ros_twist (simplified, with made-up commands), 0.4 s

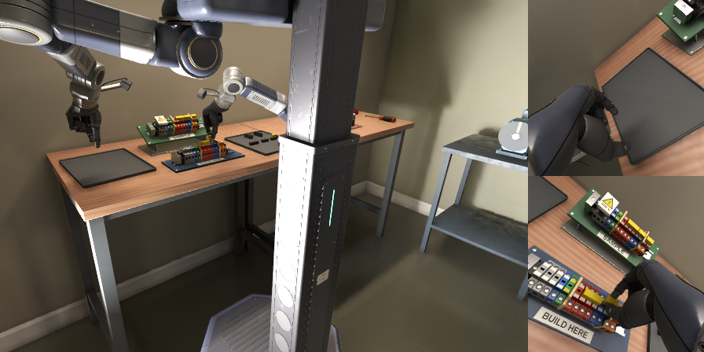R 416 -31 914, 3 0 -100, 100 0 3, 1, tips 15 36 124, 16 59 125, 7 45 63, -10 43 55, -22 42 50. L 445 357 948, 1 0 -100, -100 0 -1, 28, tips 15 -17 125, 15 -77 125, 6 -43 74, -10 -40 66, -21 -39 59. Base. Camera -579 570 1235, 70 -60 -39, -65 -76 3

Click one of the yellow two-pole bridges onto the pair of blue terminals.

right_twist: {linear: {x: 0.001, y: 0.000, z: -0.002}, angular: {x: 0.00, y: 0.00, z: 0.00}}
right_gripper: {position: 0.001}
right_thumb: {thumb_x: 0.000, thumb_y: 0.000, thumb_z: 0.000}
right_index: {index_x: 0.000, index_y: 0.000, index_z: 0.000}
right_middle: {middle_x: 0.000, middle_y: 0.000, middle_z: 0.000}
right_ring: {ring_x: 0.000, ring_y: 0.000, ring_z: 0.000}
right_little: {little_x: 0.000, little_y: 0.000, little_z: 0.000}
left_twist: {linear: {x: 0.000, y: 0.000, z: 0.000}, angular: {x: 0.00, y: 0.00, z: 0.00}}
left_gripper: {position: 0.028}
left_thumb: {thumb_x: 0.000, thumb_y: 0.000, thumb_z: 0.000}
left_index: {index_x: 0.000, index_y: 0.000, index_z: 0.000}
left_middle: {middle_x: 0.000, middle_y: 0.000, middle_z: 0.000}
left_ring: {ring_x: 0.000, ring_y: 0.000, ring_z: 0.000}
left_little: {little_x: 0.000, little_y: 0.000, little_z: 0.000}
cmd_vel: {linear: {x: 0.000, y: 0.000}, angular: {z: 0.000}}
